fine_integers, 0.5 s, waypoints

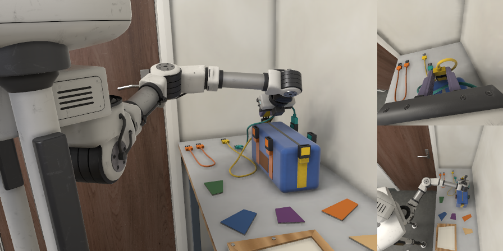R 931 87 175, 45 67 -58, 83 -55 1, 29. Base. Camera 1 -567 467, 62 73 -28, 75 -66 -6
93117,8743,17501,-21742,-11804,-11241,2866,0,0,0

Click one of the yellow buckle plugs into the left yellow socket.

93117,8743,15901,-21804,-11719,-11086,0,-4,-3,-3
